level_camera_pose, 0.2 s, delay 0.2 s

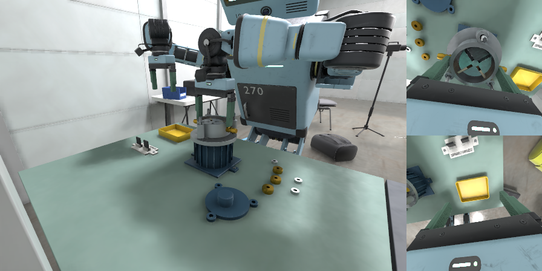R -164 89 779, 0 100 0, -76 0 65, 110. L 30 159 551, -1 100 0, -76 -1 64, 104. Base. Camera 311, 0 36 93, 100 1 0
R459522445500600500424500565110 L508540388499600500424499564104 B500500500

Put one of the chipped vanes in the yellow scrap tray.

L508529388499600500424499565090
